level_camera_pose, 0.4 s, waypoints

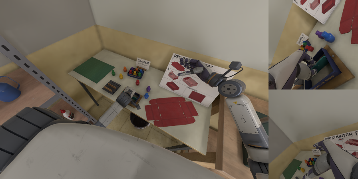R 259 328 388, -89 29 36, 36 -8 93, 96, tips 15 -12 123, 21 106 124, 4 106 125, -13 107 122, -28 104 102. L -36 637 398, -20 93 29, -51 15 -84, 0, tips 14 -40 124, 24 -52 125, 6 -53 125, -10 -43 56, -22 -42 51. Base. Camera 674, 0 81 58, 100 0 0
R565582347411529536536492593096t500500500i500500500m500500500r500500500l500500500 L491659349480593529449515416000t500500500i500500500m500500500r500500500l500500500 B500500500

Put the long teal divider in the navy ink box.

L491660349479594529448515416002t500503500i500495500m500497500l501500501
